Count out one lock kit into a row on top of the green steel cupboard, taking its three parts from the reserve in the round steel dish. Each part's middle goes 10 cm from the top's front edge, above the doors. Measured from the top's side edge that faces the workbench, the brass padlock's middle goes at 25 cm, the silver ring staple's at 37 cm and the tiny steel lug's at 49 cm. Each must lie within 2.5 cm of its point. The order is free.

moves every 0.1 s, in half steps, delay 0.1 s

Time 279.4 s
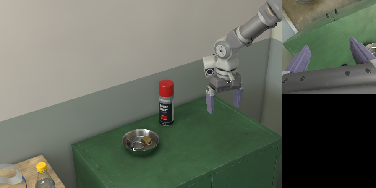C529 R564701575500600500406500466094e611589530

hold
R488500502
R472500507501500502460
R446500513504498502460
R423500519504496502460
R401498524507496502460
R385500529508494504472
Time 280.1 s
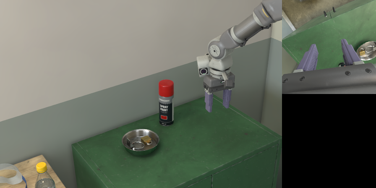C529 R557701577499600501406500465050e607591531

R374500532511494507500
R370500533513492507500
R367498533513492507500
R366498532515490509500
R367498533515490509500
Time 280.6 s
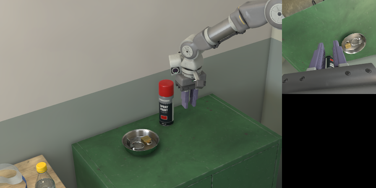C529 R531701583496600508408500461022e593600536

R367500533515490509500
R366500534515492509500
R366502534515492509500
R371518535516492510500
R382538532516490510500
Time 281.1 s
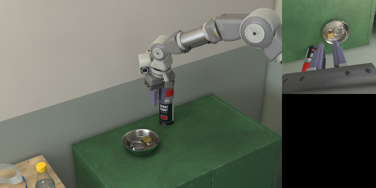C529 R504701590491598517411499455022e577615539

R401568527515490509500
R424592521513490507500
R447606514513492507500
R466608509511494507500
R477600506509496505500
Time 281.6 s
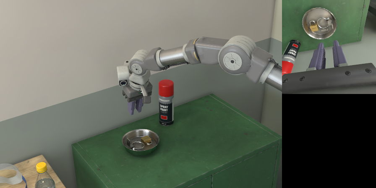C529 R484715595485596525414500449022e564636541

R482588507508496504500
R487574506507496505500
R490560503
R494542502503498503500
hold
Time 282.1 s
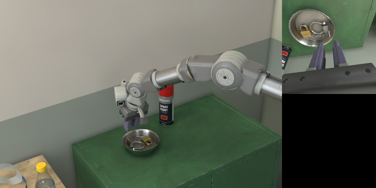C529 R480733596481594530415500447022e560647541

hold
R500500500
hold
hold
R498512504
R495526509500498500500
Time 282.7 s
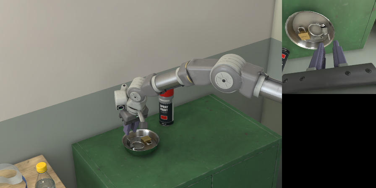C529 R479736597481593530415500447022e560649541

R490542513500496500500
R490552516
R493554511
R497550505
R498542501
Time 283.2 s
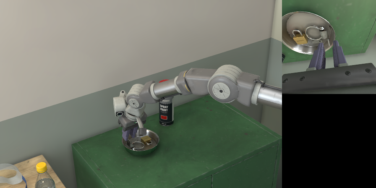C529 R478746599480593530416500445022e559659543

R500532500
hold
hold
R500502500
R500500500500500500478
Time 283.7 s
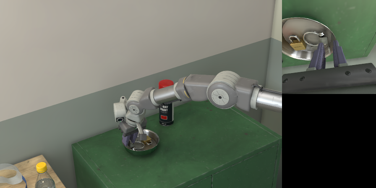C529 R478751599480593530416500445022e558665544

hold
hold
hold
hold
hold
hold
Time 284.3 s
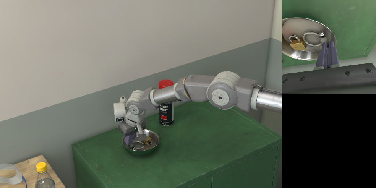C529 R477751599480593530416500445002e558665544

hold
R502480499
R502458499
R502428499
R507408499
R534404498
R566414495
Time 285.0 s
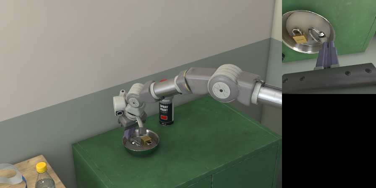C529 R478742599480593530416500445002e559657543

R602442492
R625468489
R636490487
R640498489
R643500489
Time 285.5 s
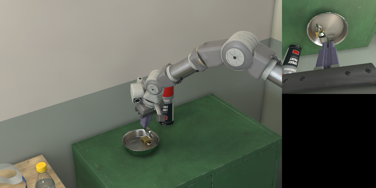C529 R497730598479593530417499445002e568629542

R640500489
R640500489
R635500488
R628508489
R616516491
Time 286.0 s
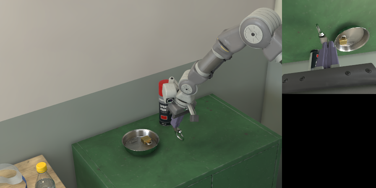C529 R525730596479593530416499445002e581613541

R597530493
R576540495
R554544497
R539542497
R523528497
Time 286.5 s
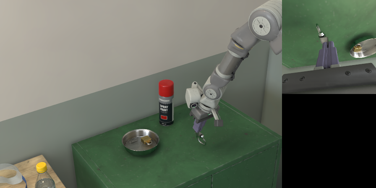C529 R545736595480593530416500445002e586610544

R512514498
hold
hold
hold
R489510493
R477524485
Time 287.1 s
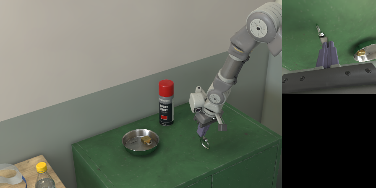C529 R548740594480593530416500445002e585611545

R464540475
R459548472
R463550473
R470550478
R477544485
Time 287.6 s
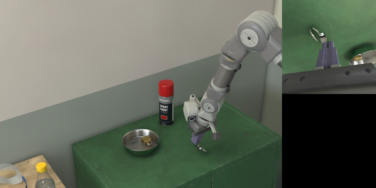C529 R541749590480593530416500445002e575619542

R487534490500498500520
R493520495
hold
R499502498
hold
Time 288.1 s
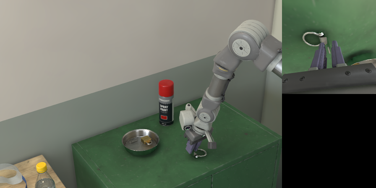C529 R538754588480593530417500445022e572623541

hold
hold
R498480501500494500500
R494460502501486502500
R480446511501474502500
R467446519501462502522
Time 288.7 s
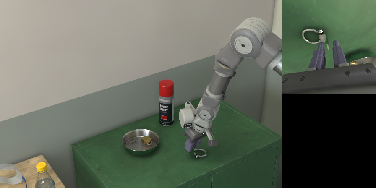C529 R537750588478593529421500439022e575620543

R453458528501456502500
R447470533503452503500
R447482533503452503500
R447490530503452503500
R450496530500452503500
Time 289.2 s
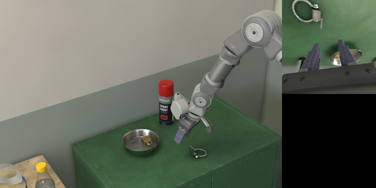C529 R528744594470593522442501418044e584619553

R451496529501452504500
R453498528501452504500
R453498528501452504500
R452498526501452504500
R453498528501452504500
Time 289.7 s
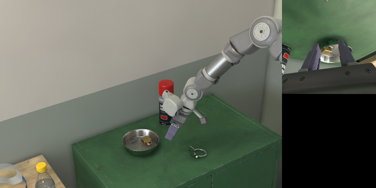C529 R517743600462592511474501404044e594629568

R453498528503452503500
R451500529503452503500
R449500529503452503500
R448502532501452504500
R445504534501452504500
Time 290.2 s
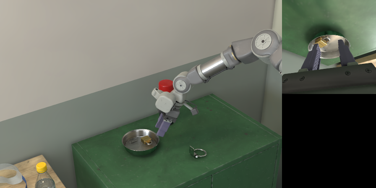C529 R506743606459591497512502401044e599649580

R444506535503456503500
R447510533501462502500
R455510527501472502500
R471508518501482502500
hold
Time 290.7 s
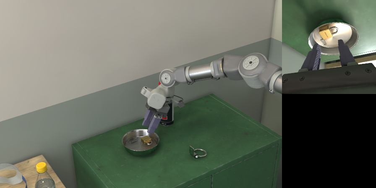C529 R496745612460591487536502407044e590666578

hold
hold
hold
R493514498500500500496
R486528496
R484546493500498500500
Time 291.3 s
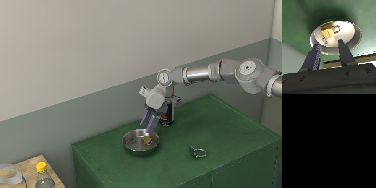C529 R495746613460591487538503408044e586670576

R487552493
R493548498
R497538500
R500524500
hold
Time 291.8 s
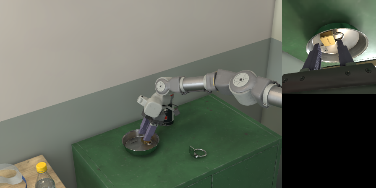C529 R493755612460591486539503408040e581680571

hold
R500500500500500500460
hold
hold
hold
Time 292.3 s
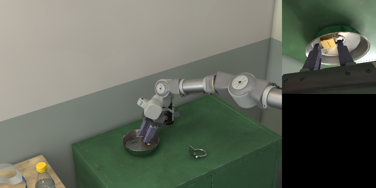C529 R492757612460591486539503408040e581681570

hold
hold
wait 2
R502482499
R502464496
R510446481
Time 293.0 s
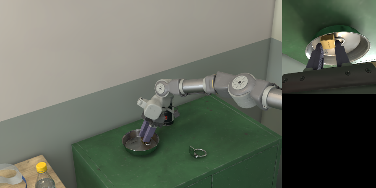C529 R492756612460591486539503408030e581681571

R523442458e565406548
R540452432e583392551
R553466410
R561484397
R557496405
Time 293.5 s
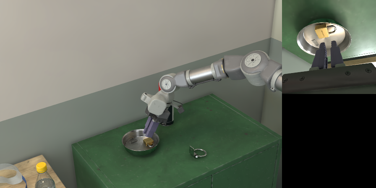C529 R497747603460591487539504408003e593662579

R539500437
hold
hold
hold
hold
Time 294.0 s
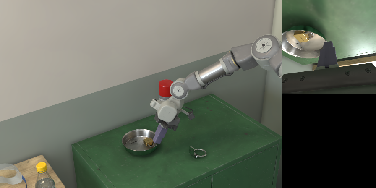C529 R505746591460591487539503408000e600651581

R496496514500498500500
R488494530500496500539
R480490552499492498500
R475490564496490498500
R473492568496488498500
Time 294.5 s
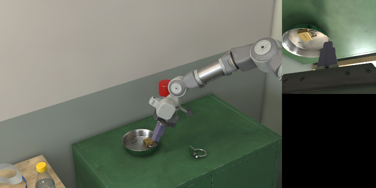C529 R503745595461591485541503409000e599655581

R475498564497488500500
R480504555
R484508544500494500500
R491506528
hold
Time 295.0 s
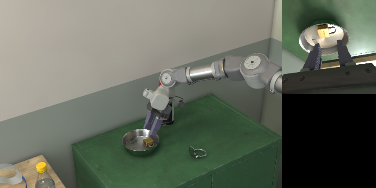C529 R498745608463591480548500412039e590668578

R498500504500500500500
hold
hold
hold
hold
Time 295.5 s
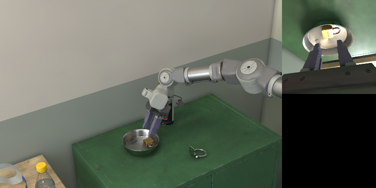C529 R498746610463591480548500412039e588671577

R493514498500502500500
R485530494500506500500
R484546493
R487552493
R492548496500502500500
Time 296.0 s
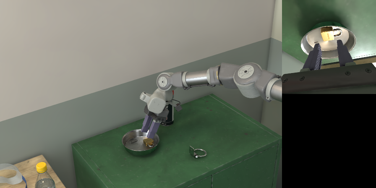C529 R495752609462591480546500411039e585675574

R496540498
R499526498
R500512500
hold
R501500502502500499461
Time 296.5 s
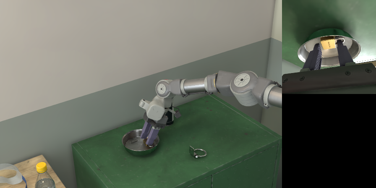C529 R495757608462591480546500411039e583680572

hold
hold
hold
hold
hold
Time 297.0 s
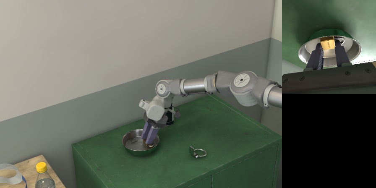C529 R495757609463591481546500411030e582680572

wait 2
R499480498
R500460497
R503434495
R510422484
R526436453498500501500e568408543
R545460422
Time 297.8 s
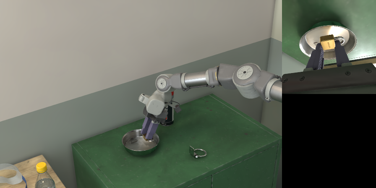C529 R495747607463591481545500411030e588668577

R560482400498500501500
R565494390
R562504396
R555514406
R543528426
